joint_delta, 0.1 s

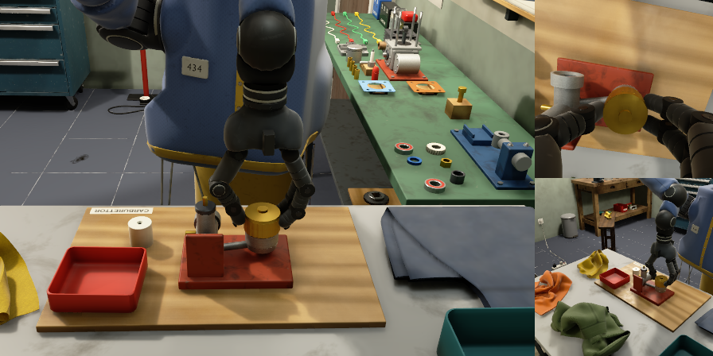R joints 128 2 -107 106 -64 32 85, 589 202 103, 0 0 -100, -37 93 0, 46, tips 0 -34 176, 15 33 178, -15 34 177. Torso joints 462. Camera 1281 349 563, -85 -17 -49, -22 98 3

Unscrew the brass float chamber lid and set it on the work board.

R522492473501537514270485t500522494i500482496m500483496
